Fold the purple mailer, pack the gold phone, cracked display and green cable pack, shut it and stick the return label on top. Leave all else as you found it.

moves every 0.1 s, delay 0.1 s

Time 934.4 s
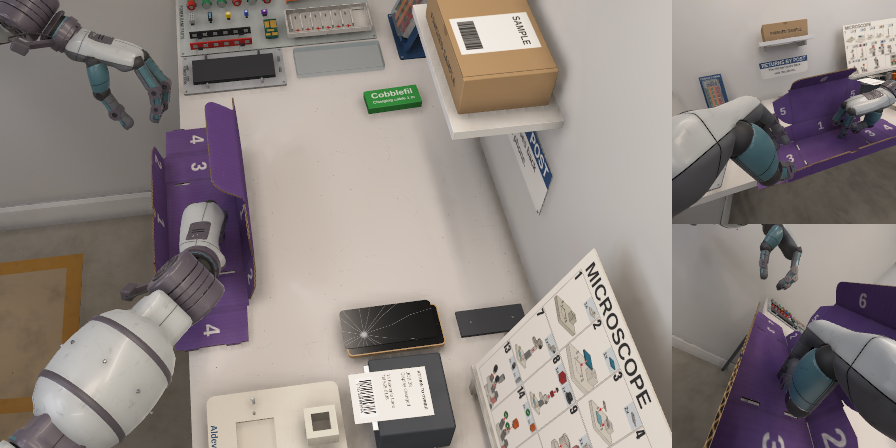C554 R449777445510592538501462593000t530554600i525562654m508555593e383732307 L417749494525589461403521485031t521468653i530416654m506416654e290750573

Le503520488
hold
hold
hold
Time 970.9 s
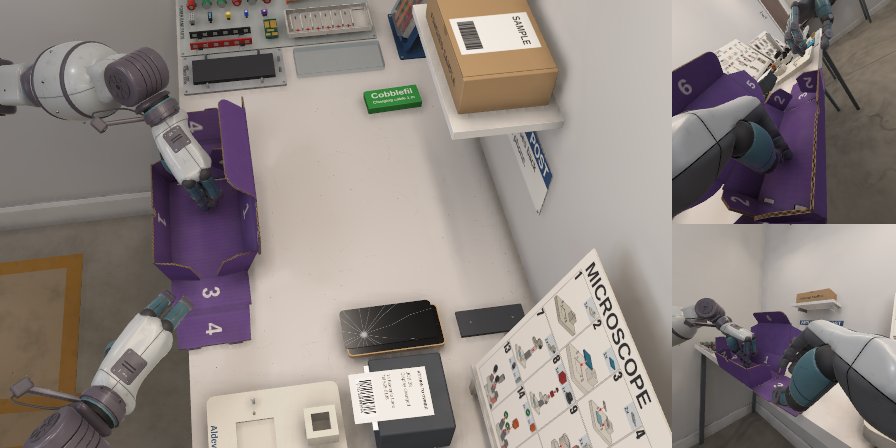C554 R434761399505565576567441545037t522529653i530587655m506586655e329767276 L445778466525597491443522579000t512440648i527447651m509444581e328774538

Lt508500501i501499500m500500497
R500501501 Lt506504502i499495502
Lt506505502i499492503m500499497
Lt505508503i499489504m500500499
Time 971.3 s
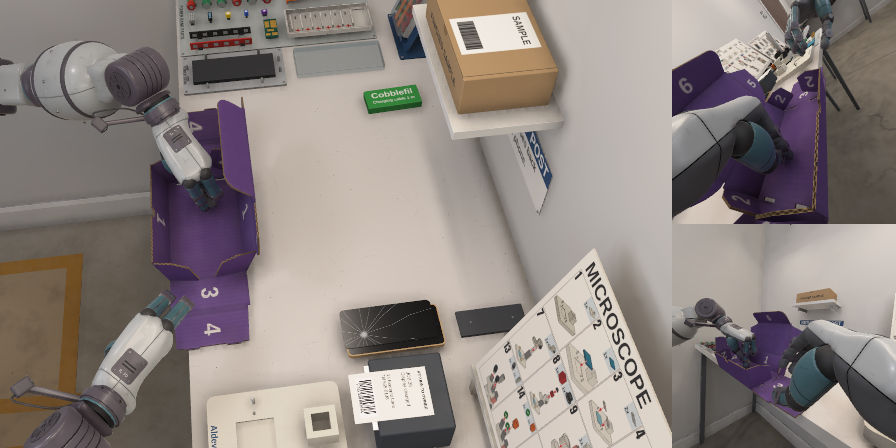C554 R434761399505564576567441545037t522529653i530587655m506586655e329767276 L445778467524597491443521579000t513442649i529447651m509444579e328774538

Li500490504m500501505
Lt505507502m500502507
Lt504506502i501490504m500501507
Li501491504m500500504
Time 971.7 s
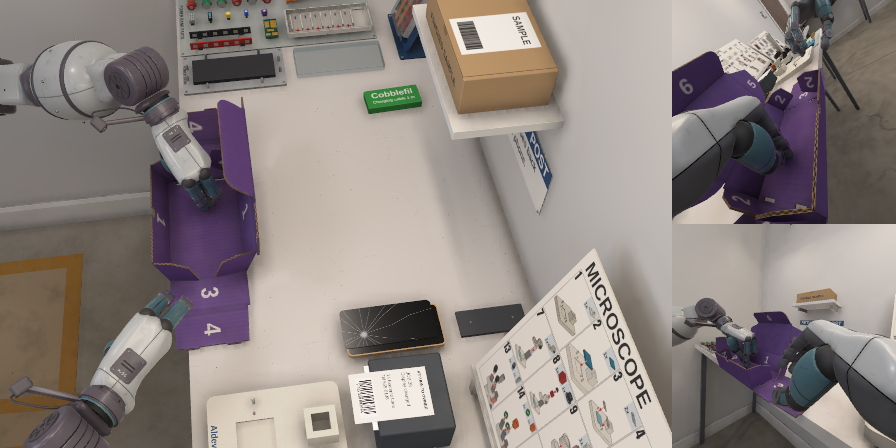C554 R434761399505564576567441545037t522529653i530587655m506586655e329767276 L445777467524597491443521579000t513443649i528446652m509445582e328774538

R500502501499499498500t500498500i500502500m500502500 Li502491504
R499503501499497493500
R497504501498496490500m500502500 Lt503506502m500500499
R496506500498496489500 Li502491503
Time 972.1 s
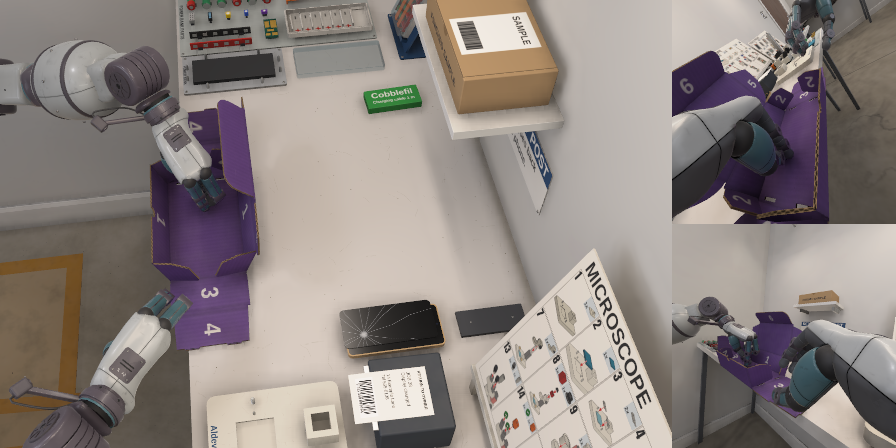C554 R433762399507565576564439547039t521528653i530588655m506588655e328768277 L445777467525597492443521579000t513444649i529446652m509445586e328774538

R496506500498496488500
R496506501498496488500 Li502491503
R496505501497495489500 Lt502504501
R496505501497495489500 Lt502504501
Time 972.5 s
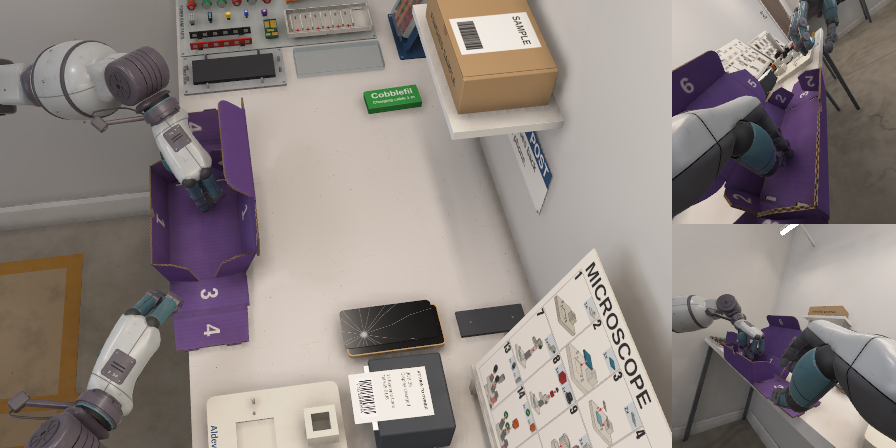C554 R432764399514565574549430552041t521528653i530588655m506589655e325774280 L445777467525597492443521579000t514446649i530446652m509445585e328774538

R496506501497496489500 Lt502504501
R495507501498496489500
R496506500498496489500
R496507500497496489500e496507505
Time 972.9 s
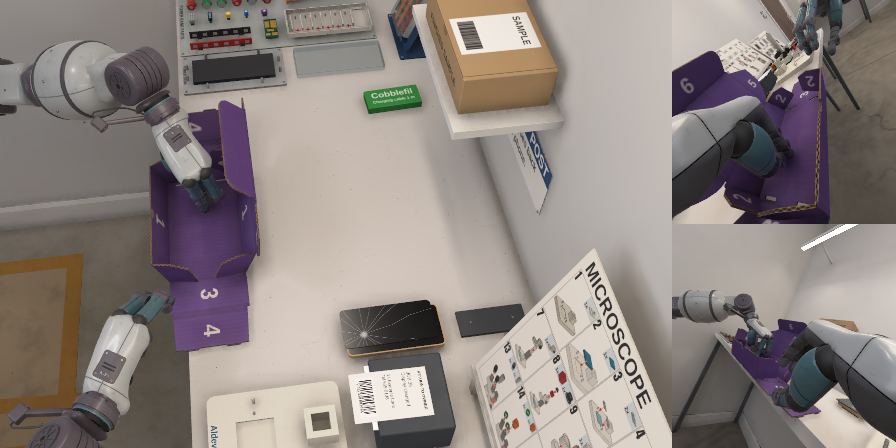C554 R430766400520565573533425558041t521528653i530588655m506589655e322779284 L445777467524597491443521579000t513448649i530445652m509445585e328774538

R496507501496496489500 Li502491503
R496507501496496489500
R496507501497496489500
R495508501497496489500
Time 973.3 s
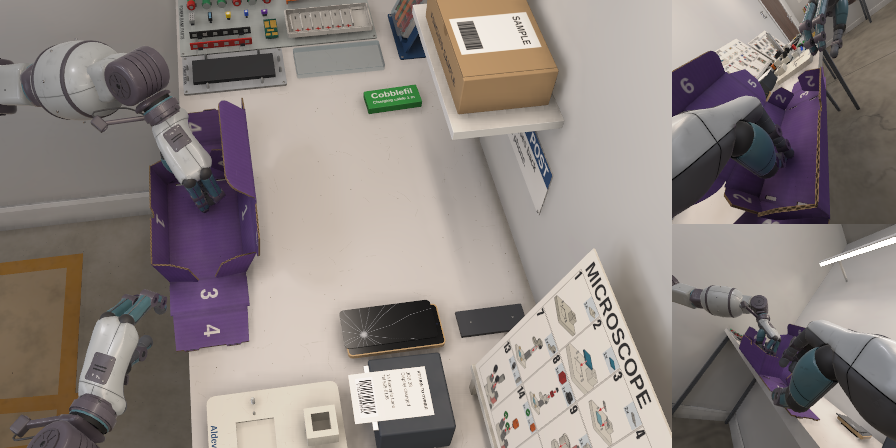C554 R428768400528565571517424563041t521528653i530588655m506589655e320783286 L445777467525597491443521579000t514448649i530445652m509445585e328774538

R498509501497497492500
R504510501498498496500
R508511501 Li502491503
R509512501
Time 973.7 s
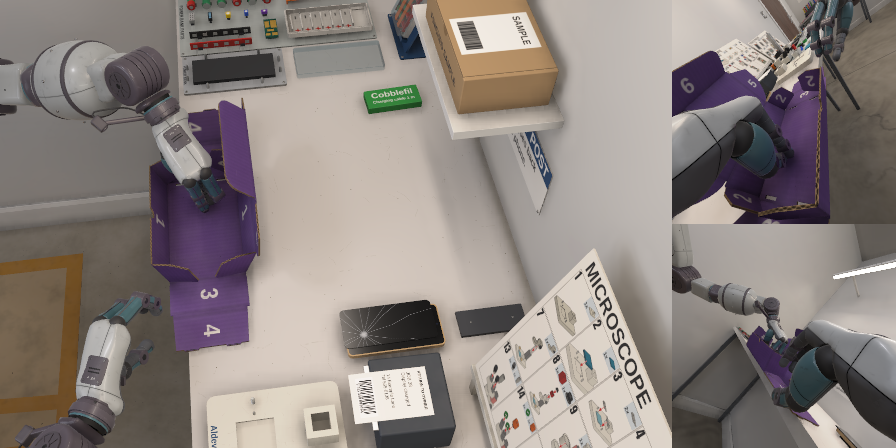C554 R427772400533563570505425566041t521528653i530588655m506589655e319786289 L445777467525597492443521579000t514448649i531445652m509445585e328774538

R508512501
R509512501
R507509501
hold
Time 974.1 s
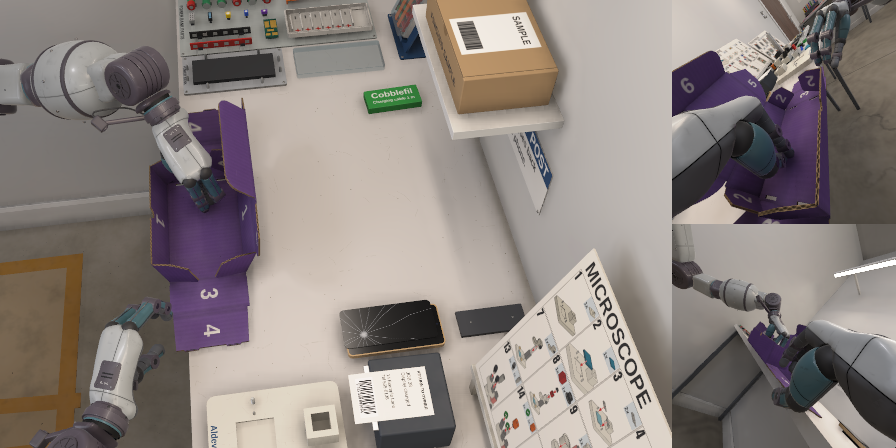C554 R431776400532563570505425566041t521528653i530588655m506589655e320788292 L445777467525597492443521579000t514448649i531445652m509445585e328774538

hold
hold
R501501500
R503501500
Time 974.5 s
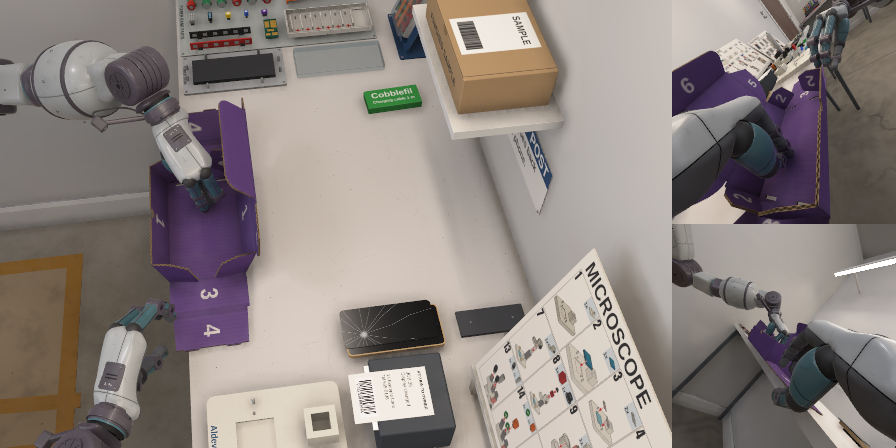C554 R431777400532564570505425566041t521528653i530588655m506589655e321788293 L445777467525597492443521579000t514449649i531445652m509445585e328774538

R510501501
R517499502
R518489502e518493503
R514477502500499500500e520488498
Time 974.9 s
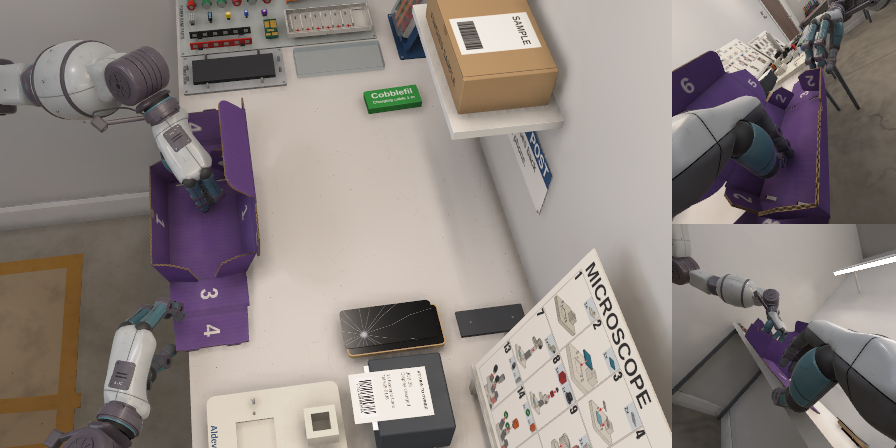C554 R436777401532564570505425566041t521527653i530588655m506589655e324788295 L445777467525597492443521579000t514449649i531445652m509445585e328774538

R506463507499494499500e527484499 Lt503491497i502502499
R500455515499489498500e534483504 Lt506480493i502514493m500500499
R497454524499486497500e539484511 Lt507475490i503519490m500500497
R495460532500485498500e540487519 Lt508478491i504517490m500500496
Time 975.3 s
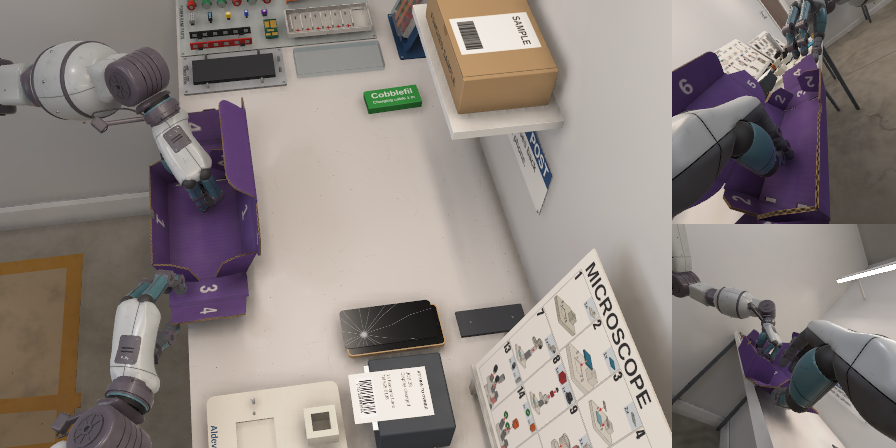C554 R437760405526564573496426567042t522526653i530588655m506589655e335782295 L445778466524597491443521579000t513443648i528448651m509445585e328774538

R494468540500486499500e538491525 Lt510482493i506515492
R493477546500489500500t499502500e533495528 Li505513492m500500497
R493488550501493501500e525500530 Lt510483494i504513493m500499497
R494500551501496502500e517504529
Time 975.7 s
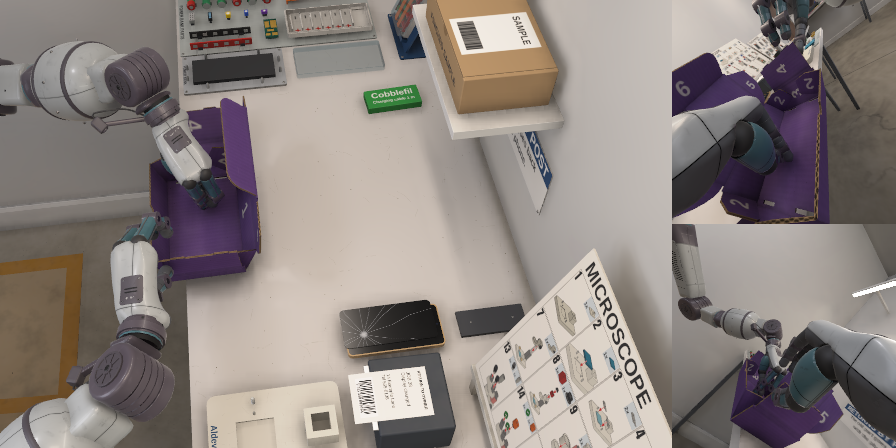C554 R434748423513564576482426565041t521527653i530588655m506589655e351778305 L446778466524597492443521579000t513439647i528451649m509445581e328774538

R495517545499499503500 Lt509492498i502505497m500500497
R496529537497501504500 Lt508502503i501495502m500499497
R498524521497501503500t501499501 Lt507507504i501490503m500499497
R500510506t502498501 Lt507508504i501488504m500499497
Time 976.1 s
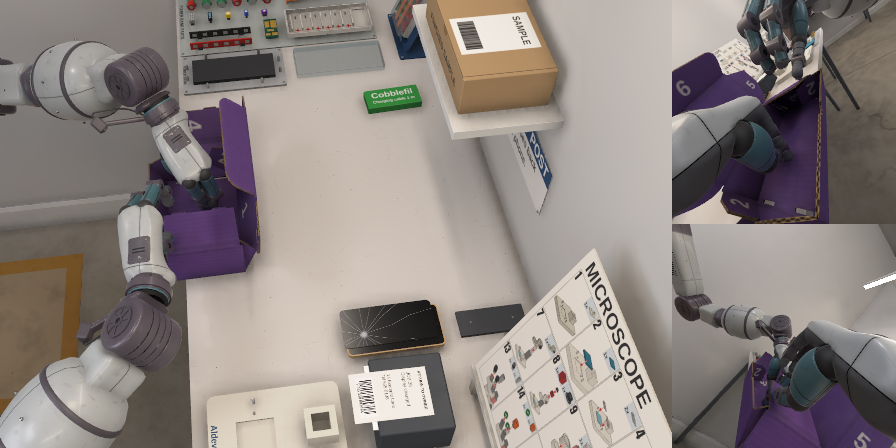C554 R431754440509566575485427567037t519531652i530588655m506589655e356780315 L445778467525597492443521579000t512440648i528450649m509443578e328774538

R504491487500500500500t503494502 Lt506508503i501488504m500501501
R507477470501499499500t504492502 Lt505508503i501489505m500502504
R510478455500497497500t503492501 Lt504509503m500502506
R513490448500496495500t502494500e498488478 Li501490505m500501506
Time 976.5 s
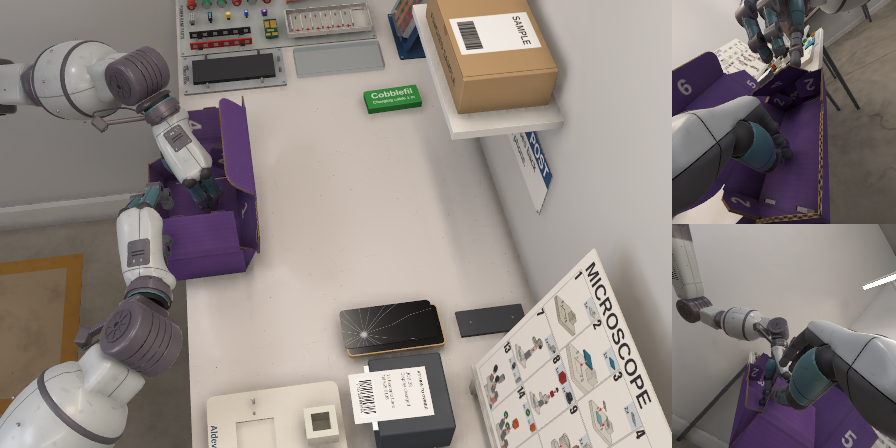C554 R433748433509566574483428567041t522527654i530588655m506589655e357778313 L446778467525597492443521579000t513441649i529448650m509444579e328774538

R520500448500497496500e497490481 L500507499m500501504
R526505450500499498500t499501500e499491486 Li502490504
R529507451t498503500e501490489 Lt503506502m500500501
R528509455e503490491 Lm500500501
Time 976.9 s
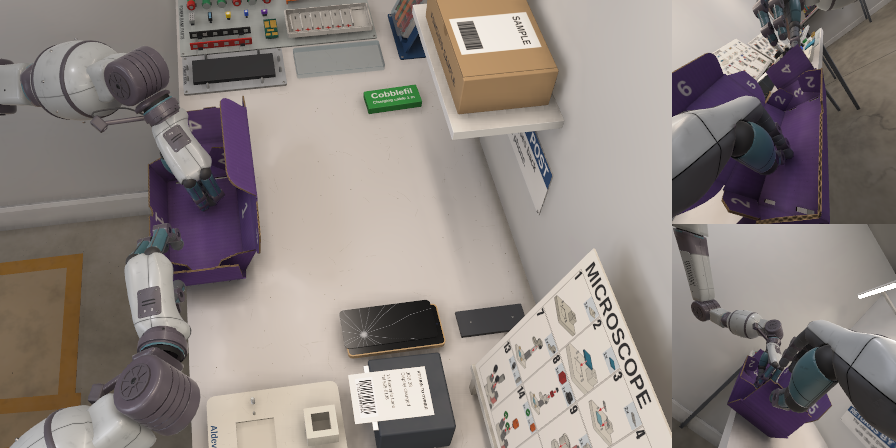C554 R441748411510566575477428566044t523524654i530588655m506589655e356773305 L445777467525597492443521579000t513444650i529446651m509446584e328774538

R518506471
R508503489 Li502491504
hold
R501501500
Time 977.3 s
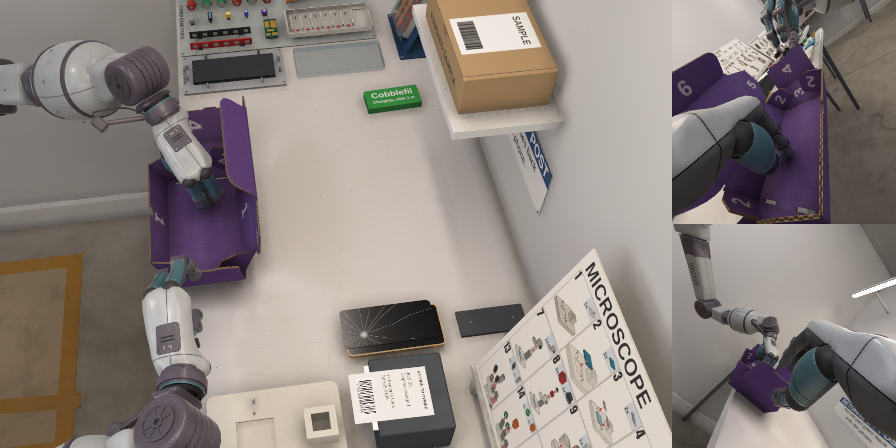C554 R447750401509566575477428566042t521527654i530588655m506589655e357771303 L446777467525597492443521579000t513446650i530446651m509445585e328774538

Lt502504501
Lt502504501i502491503
R501501499
R501501499
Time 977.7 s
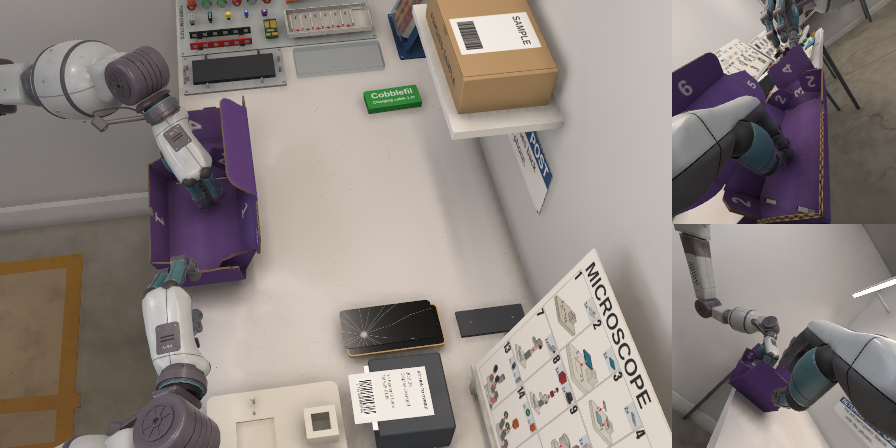C554 R447750401510566574477429566042t521527654i530588655m506589655e357771303 L446777467525597492443521579000t513447650i530445652m509445585e328774538

hold
Lt503497500i501499501m500500501
Lt504485495i501512495
Lt506474489i502523489m500500498
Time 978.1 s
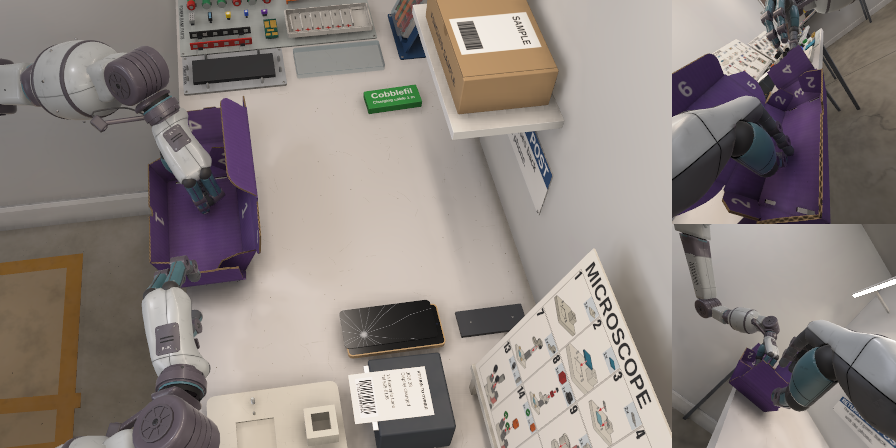C554 R447750401510566574477429566042t521527654i530588655m506589655e357771302 L446777467525597491443522579000t515448651i532441653m509446585e328774538

R502503498499504506500t500498500i500503500m500502500 Lt506476489m500500496
R502504494496513516500t500495500i500506500m500506500 Lt506485493i500513493
R502505491494520523500t500491500i500509500m500509500 Li504514492m500500496
R502506489494522524500t500489500i500511500m500511500 Lt510485494
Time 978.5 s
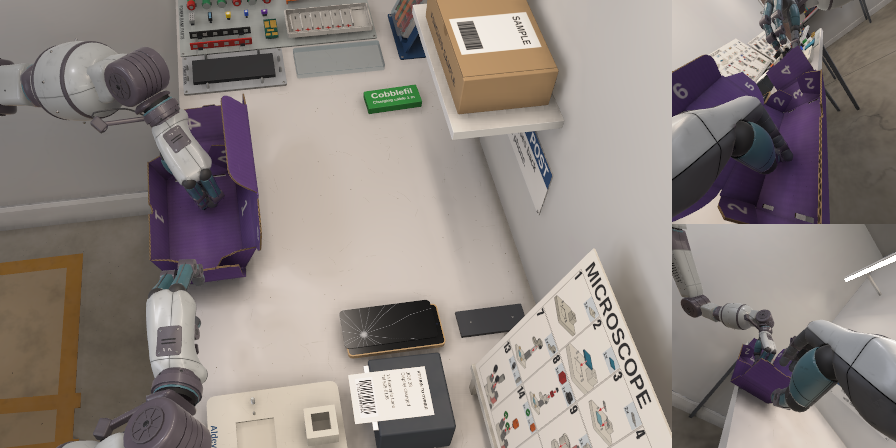C554 R448751399508571570497430571048t521524654i530592655m506592655e355770299 L445778466524597491443521579000t513438646i528450649m509445583e328774538

R503506489495523524500t500488500i500511500m500511500 Li504514492m500500497
R503506490495524524500t500488500i500511500m500511500e486475465 Lm500500497
R503508493497523524500t500488500i500511500m500511500e488475469 Lt509490497i503508496m500500497
R503510496502523524500t500489500i500511500m500511500e488481476 Lt508496500i503502500m500499497
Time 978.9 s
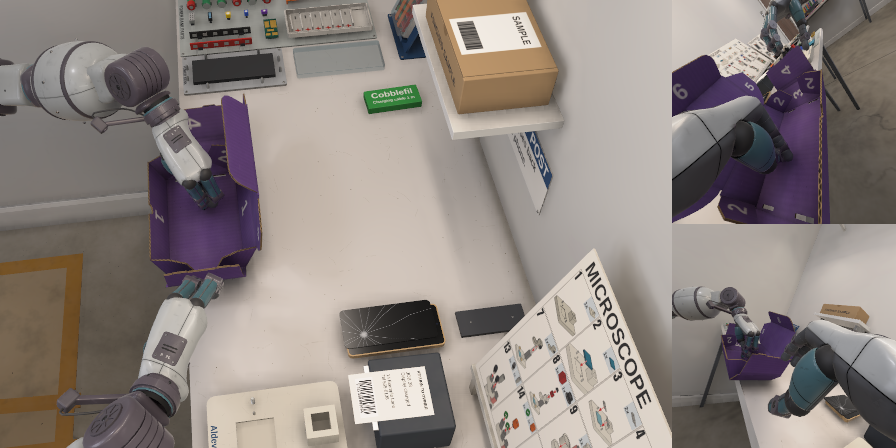C554 R448754394503578562544443570076t521510654i530606655m506606655e348762285 L445778466524597492443521579000t513438646i528450649m508444580e328774538

R504513499507522525500t500489500i500511500m500512500 Lt507503502i502495502m500499497
R504514502511520525500t500489500i500511500m500512500 Lt506509504i501489505m500499497
R504514503512519525500t500489499i500511500m500511500 Lt504511504i498488504m500501501
R504515503512519526500t500489498i500510499m500511500 Lt504508503i499489504m500502506
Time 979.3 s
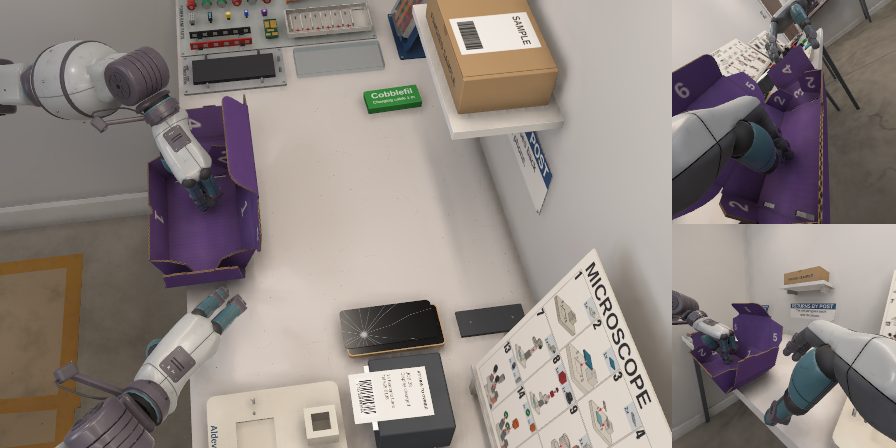C554 R449759395495571570580461545105t521495654i530621655m506621655e344757278 L445778467524597492443521579000t514442648i529448651m508443577e328774538

R504515504511518527500t501490496i500510497m500511498 Li501490504m500502508
R504515505511516527500t500488495i500510495m500511496 Lt504506502
R504511503508512521500t500489494i500511494m500511494 Lm500501503
R502507502504506511500t500488494i500514492m500511493 Lt503506502i502491503
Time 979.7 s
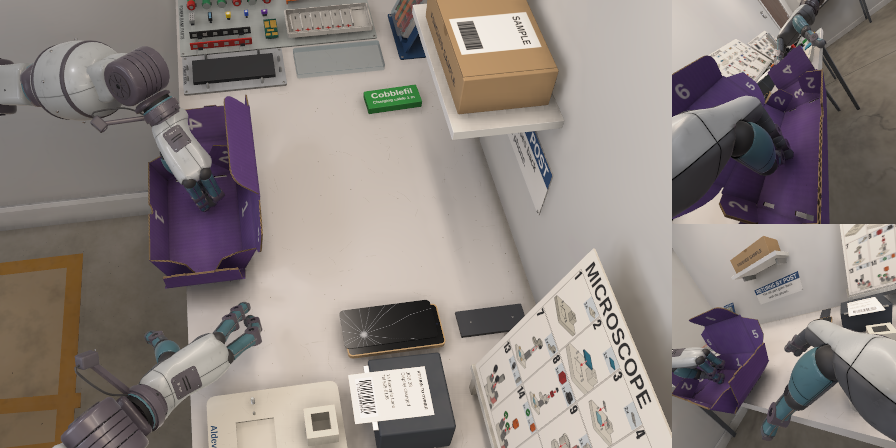C554 R450764396489555583598492519119t521482649i530630653m506634652e342757276 L445777467525597492443521579000t514443648i529446652m508445584e328774538

Rt502488493i500510493m500512492 Lm500500501
Rt499488493i500512490m500512491
Rt499489492i500510491m500511491 Lt502505502
Rt499490490i500513488m500511490
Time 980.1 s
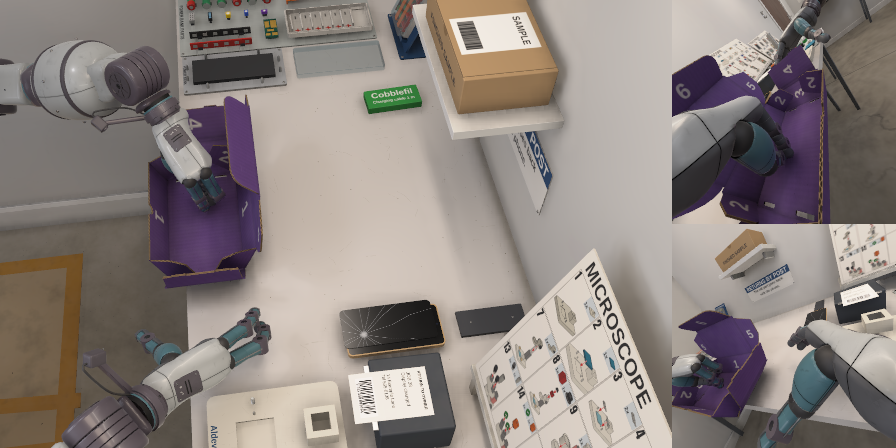C554 R451764397488553584599497516119t522468642i530644644m505649642e342757276 L446777467525597492443521579000t514445649i530445652m508445585e328774538

Rt501491491i500514488m500510491
R501500501 Li502492503
Rt500496495
Lt502504501
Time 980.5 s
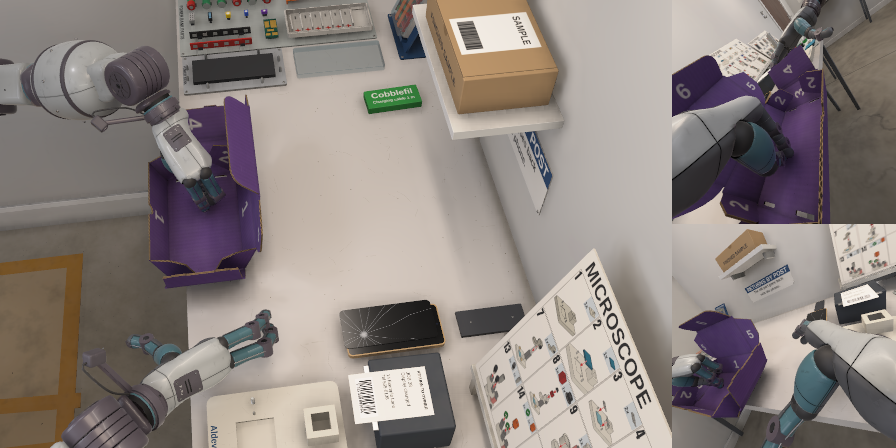C554 R451764397488553584599496516119t522458632i530659631m505660632e342757276 L446777467525597492443521579000t514446649i530444652m508445585e328774538

Li501494503
hold
Lt502491497i502506498
Lt503479492i502519492m500500499
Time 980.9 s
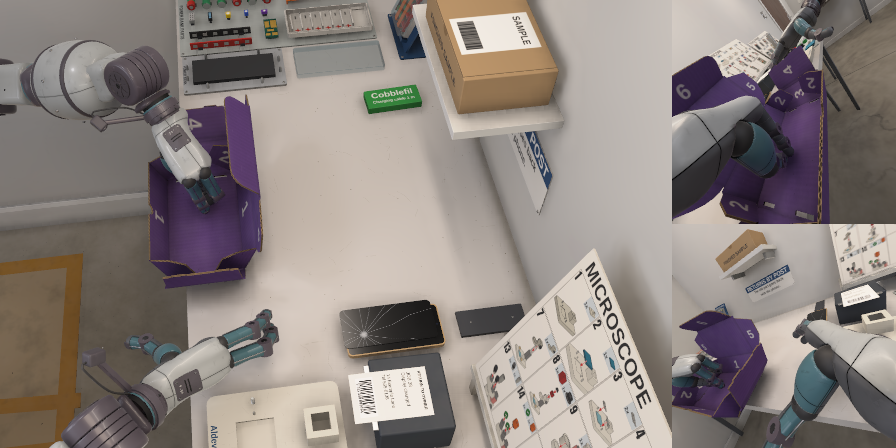C554 R450764397488553584599496516119t521456630i530660631m505660632e342757276 L445777467525597491443522579000t514449650i531442653m508445585e328774538

Lt504474489i505523489m500500497
Lt504480491m500500496
Lt506484493i509513492
Lt506487493i508509494m500500496
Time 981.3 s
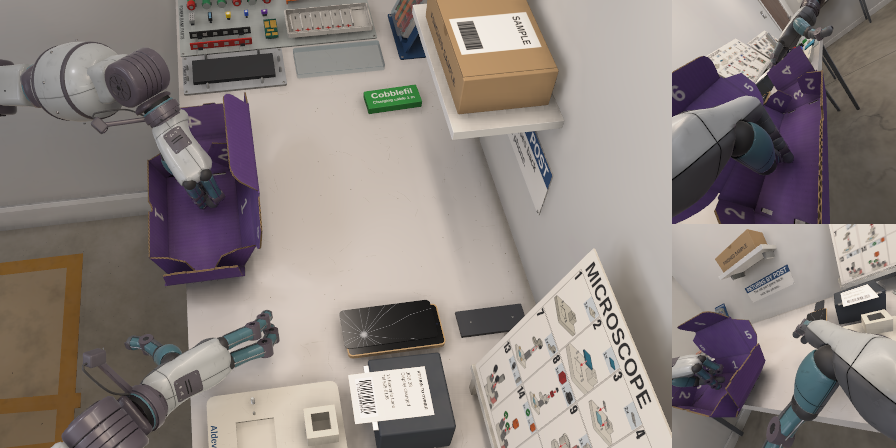C554 R451764397488553584599497516119t521456630i530660631m505660632e342757276 L446778466524597492443521579000t512438646i528455648m508445583e328774538

Lt505487494i507508495
Lt505488494i506506496m500500497
Lt504489495m500500497
Lt505489496
R500502502 Lt505491498i505503497m501500497
R498510514 Lt504498501i506494502m501499497
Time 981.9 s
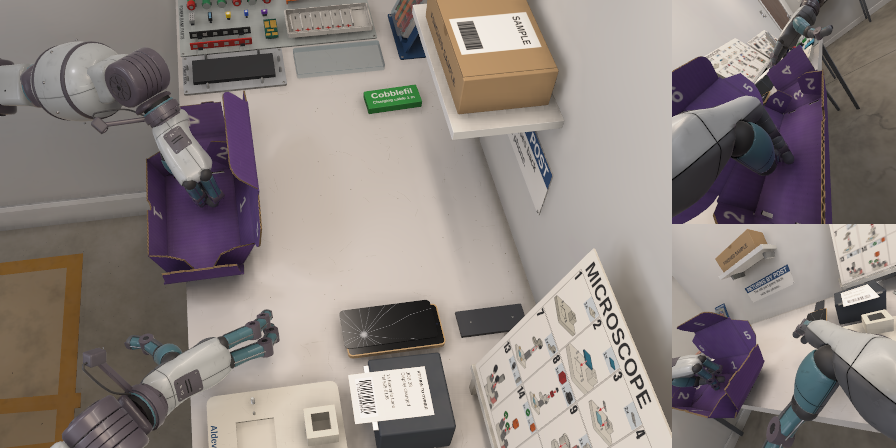C554 R451764397488553584599497516119t521456630i530660631m505660632e342757276 L446778466524597492443521579000t512437645i529457645m508443580e328774538

R496518528 Lt504504504i506489505m500499497
R495522535e508515517 Lt503510506i505483507m500499497
R496520535 Lt501515507i503481508m500501498
R496515532 Li503483507m500502503
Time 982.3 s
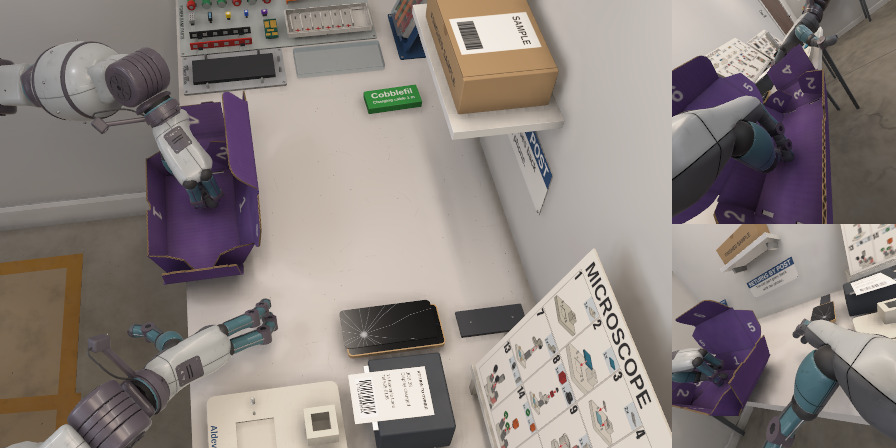C554 R449770407488553584599497516119t521456630i530660631m505660632e344762281 L446778467524597492443521579000t514439648i530452646m509442577e328774538

R496511531 Lt503504501i501492504m500503506
R496508530 Lt506490496i502508498m500502507
R496506530 Lt508479490i503520491m500501503
R497504526 Lt507478490i500519491m500500499
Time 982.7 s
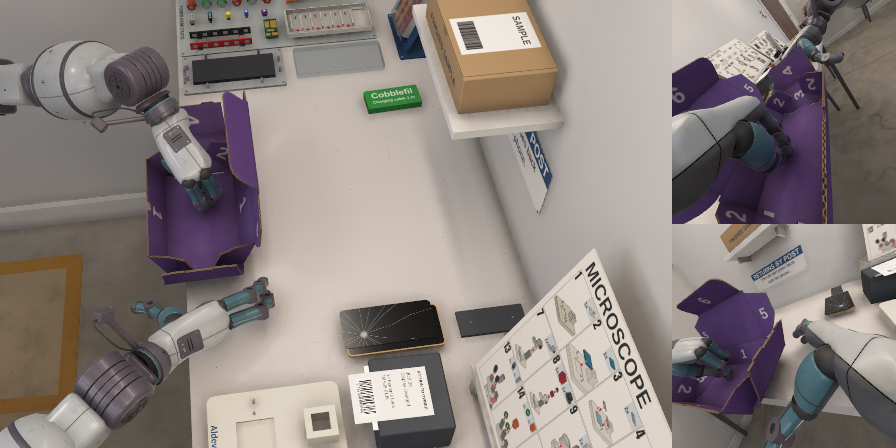C554 R447775420488553584599497516119t521456630i530660631m505660632e347768289 L446777467525597492443521579000t514444650i533444651m509445581e328774538

R497502523 Lt506485493i501513494m500500497
R497502519 Li504513493m500500497
R498502516 Li504514493
R499501510 Lt510484493
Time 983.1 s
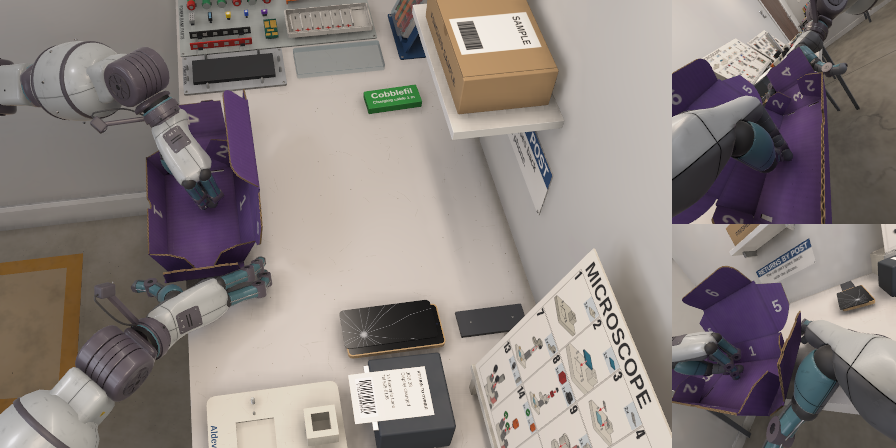C554 R445776430488553584599496516119t521456630i530660631m505660632e349773296 L445778467524597492443521579000t513438647i528450649m509444581e328774538

hold
Lt510486494i504511494m500500497
Lt508493498i502506498
Rt500502501i500498502m500498502 Lt507499500i503499501m500499497
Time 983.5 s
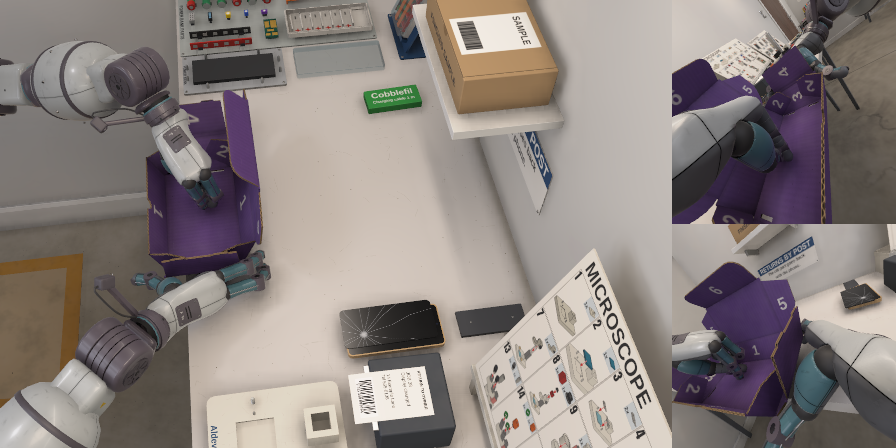C554 R445776433488553584599496516119t521456630i530660630m505660632e350774298 L445778467524597492443521579000t513438647i528451649m509444580e328774538

R502500500t500506504i500494505m500494505 Lt506505503i502492504m500499497
R502499500499499500500t500508509i500491508m500491508 Lt506510504i502487505m500501500
R502498500t501511510i500489510m500489510 Lt504509503m500502505
R502498499t501511509i500489510m500489509 Lt504508503m500503509
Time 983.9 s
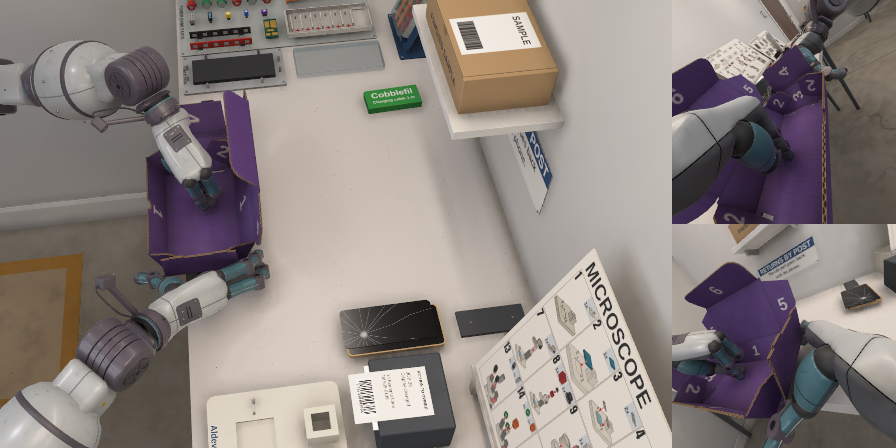C554 R445775433488553584599496516119t521461634i530655635m505655637e350773298 L445778467524597492443521579000t513442649i529449651m509443576e328774538

R502498500499499501500t501510507i500502499m500489509 Lt504506502i501489504m500501509
R502498500t500503504m500489508
R501498500499499500500t501494496i500497501m500498501 Lt503505502i502489504m500500503
R502498499498499500500t501500498i500487507m500500498
